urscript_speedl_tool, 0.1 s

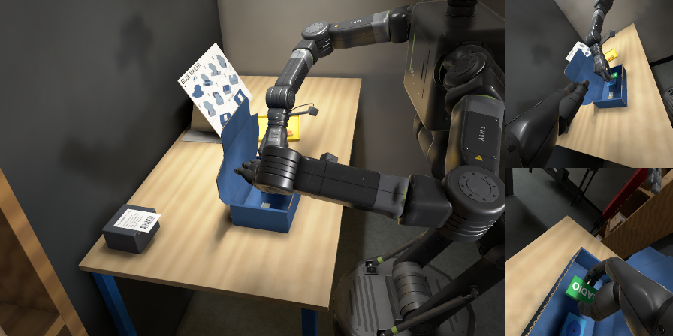R 20 732 1027, 0 100 0, -30 0 -95, 35, tips 15 18 124, 24 69 126, 7 69 125, -10 42 56, -22 42 51. L -10 578 711, -4 98 17, 25 18 -95, 30, tips 55 -104 74, 27 -143 97, 4 -154 102, -18 -145 97, -40 -123 86. Base. Camera 1649, -5 57 82, 100 9 0

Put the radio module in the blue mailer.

speedl(in_tool([0.002, -0.003, 0.191, 0.00, 0.00, 0.00]), a=5) # right
rq_move(201) # right
set_thumb([0.000, 0.000, 0.000]) # right
set_index([0.000, 0.000, 0.000]) # right
set_middle([0.000, 0.000, 0.000]) # right
set_ring([0.000, 0.000, 0.000]) # right
set_little([0.000, 0.000, 0.000]) # right
speedl(in_tool([0.000, 0.000, 0.000, 0.00, 0.00, 0.00]), a=5) # left
rq_move(175) # left
set_thumb([0.000, 0.000, 0.000]) # left
set_index([0.000, 0.000, 0.000]) # left
set_middle([0.000, 0.000, 0.000]) # left
set_ring([0.000, 0.000, 0.000]) # left
set_little([0.000, 0.000, 0.000]) # left
set_base([0.000, 0.000, 0.00])
